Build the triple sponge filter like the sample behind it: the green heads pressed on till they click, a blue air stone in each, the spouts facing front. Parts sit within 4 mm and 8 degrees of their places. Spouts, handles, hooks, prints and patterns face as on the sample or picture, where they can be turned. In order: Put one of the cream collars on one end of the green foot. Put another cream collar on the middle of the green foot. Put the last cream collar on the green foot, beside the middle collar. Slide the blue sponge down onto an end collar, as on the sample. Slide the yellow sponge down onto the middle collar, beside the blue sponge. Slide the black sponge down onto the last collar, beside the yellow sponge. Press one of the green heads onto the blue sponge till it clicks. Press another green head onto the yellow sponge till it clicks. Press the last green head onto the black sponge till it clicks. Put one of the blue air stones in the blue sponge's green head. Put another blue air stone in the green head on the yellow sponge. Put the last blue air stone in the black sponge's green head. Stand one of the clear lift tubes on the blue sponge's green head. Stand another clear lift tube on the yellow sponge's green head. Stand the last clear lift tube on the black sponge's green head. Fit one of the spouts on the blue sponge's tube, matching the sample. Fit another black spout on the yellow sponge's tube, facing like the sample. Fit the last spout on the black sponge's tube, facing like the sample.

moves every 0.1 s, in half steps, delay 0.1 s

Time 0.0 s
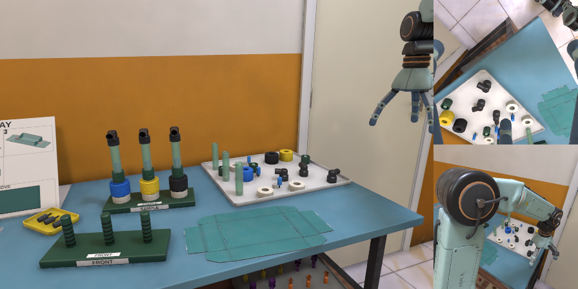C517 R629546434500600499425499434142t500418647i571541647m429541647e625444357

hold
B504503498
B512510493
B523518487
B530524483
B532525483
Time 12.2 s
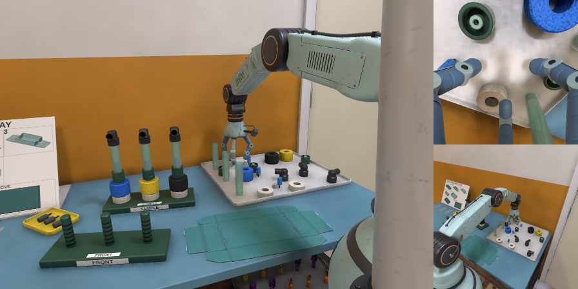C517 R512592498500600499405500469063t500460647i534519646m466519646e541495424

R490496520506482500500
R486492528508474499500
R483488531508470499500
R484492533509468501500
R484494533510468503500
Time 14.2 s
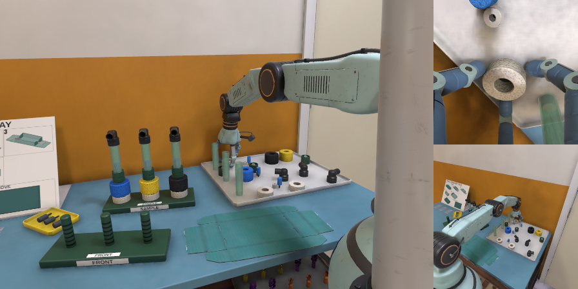C517 R505600513494599514431506427053t500466647i530517646m470517647e540515426

Rt500505500i496498500m504498500
Rt500500499i496498500m500499500
Rt500501500i500499500m501499500
Rt500506498i495497498m506496498
Rt500511497i490494496m512493496
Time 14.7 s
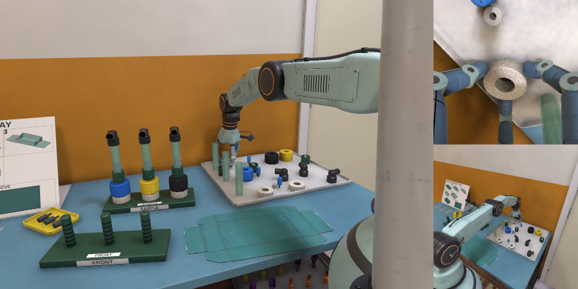C517 R504600513494599515432507427048t500468647i527515647m471517647e540514426

Rt500513496i486492495m515491494
hold
hold
R501486502
R501470502500502500500
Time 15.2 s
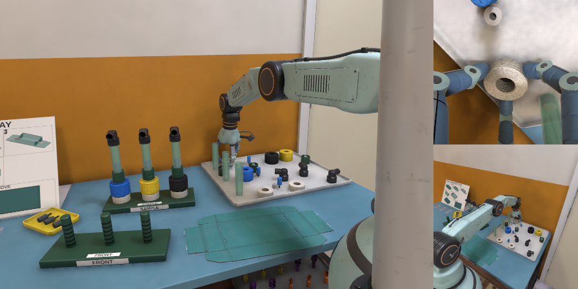C517 R504599513494599515432507427045t500470646i526515646m472516646e540513426

R500446500500506500500
R499428498500510500500
R501410491500514500500
R502402482498516501500
R503400461498516501500
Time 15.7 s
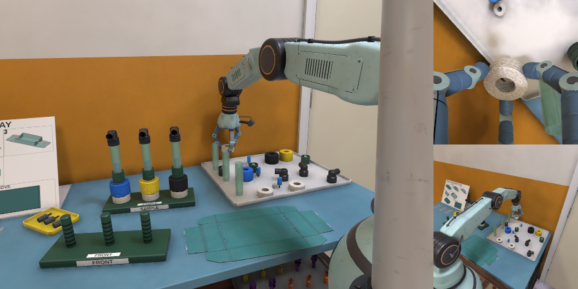C517 R505578511495599516424507435045t500470646i526515646m472516646e540496423

R504410439499516498500
R503422423499516498500
R502432415498516501500
R498440410498516501500
R493448407497516499500
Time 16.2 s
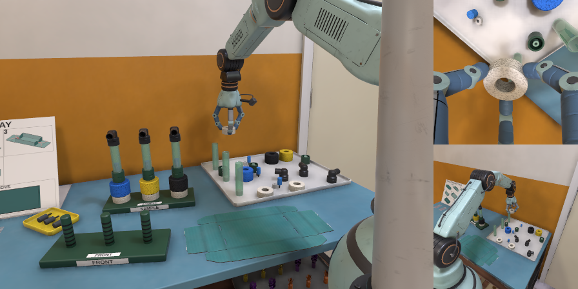C517 R506558491497599517415507447045t500470646i526515646m472516646e542462408

R488454405497516499500
R483456402497516499500
R480460401497516499500
R475464403497516499500
R468468401498518501500
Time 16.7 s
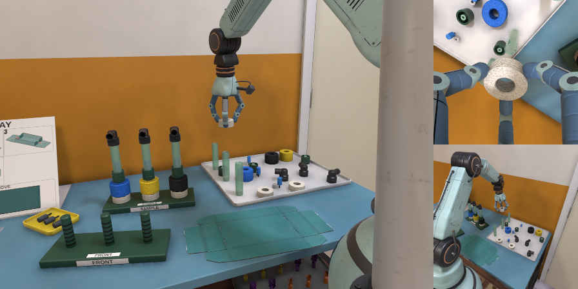C517 R502546465501599516408507460045t500470646i526515646m473516646e543444389

R463470401498518501500
R461472406497516499500
R456474405497516499500
R450478405498516501500
R445480409498516501500
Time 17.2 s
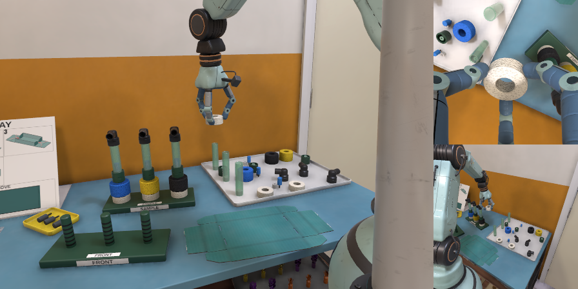C517 R491539438503599516403507476045t500470646i526515646m473516646e543435374

R441480410498516501500
R436482414498516501500
R433486417498516501500
R428488421497516499500
R423490425498516501500
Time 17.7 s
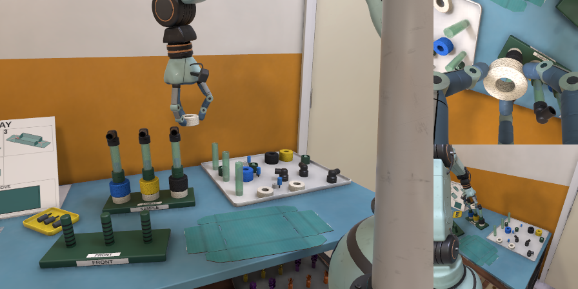C517 R474534414506599515401508491045t500470646i526515646m473516646e538434365

R420492428498516501500
R417492432498516501500
R414494435498516501500
R411498440499516503500
R409500445499516503500
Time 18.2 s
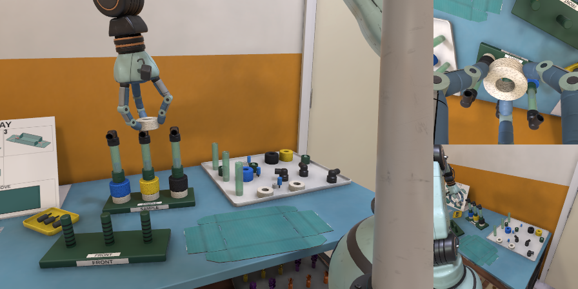C517 R451532396508599513400507506045t500470646i526515646m473516646e524441362

R406502448498516501500
R403504451500516500500
R401508458501516502500
R403510464499516503500
R405516470498514501500
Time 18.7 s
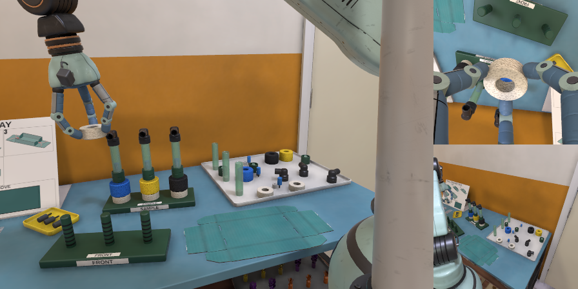C517 R425534383510599511403508522045t500470646i526515646m473516646e503458359

R411520476500514500500
R433526485501512502500
R461534492501508502500
R482546498501508502500
R494564500501510502500
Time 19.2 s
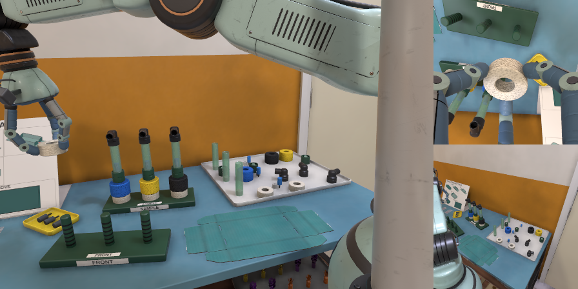C517 R411542378512599510405508532045t500470646i526515646m473516646e489481357

R499586503501512502500
R501600502499514503500
R500600500498516501500
R500586500500514500500
R500564500500508500500
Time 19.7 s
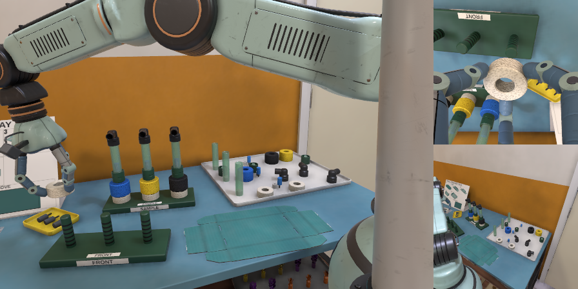C517 R411567378512599509410508544045t500470646i526515646m473516646e487488358

R501542502501504502500
R501520502501502502500
R500506500
hold
hold
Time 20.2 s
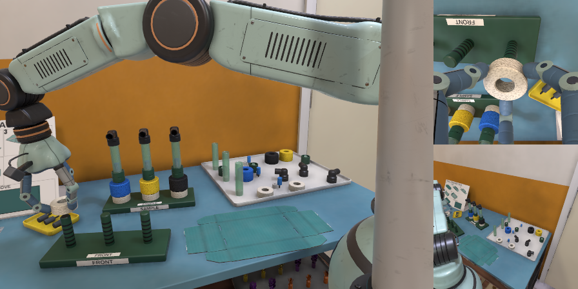C517 R411573378512599508411507546045t500470646i526515646m473516646e486490359

R501508496498500501500
R499516492496500501500
R500520494
R499520498
R500526500
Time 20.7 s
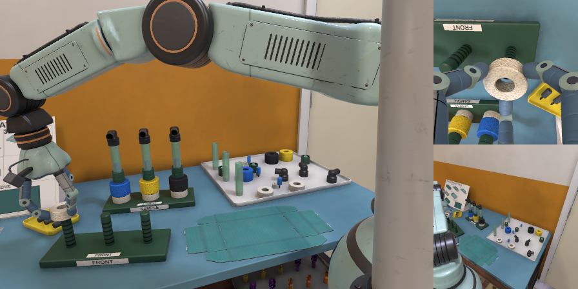C517 R411577377512599507411507545045t500470646i526515646m473516646e486492359

R500536500
R500546500
R500554500
R500554500
R500552500
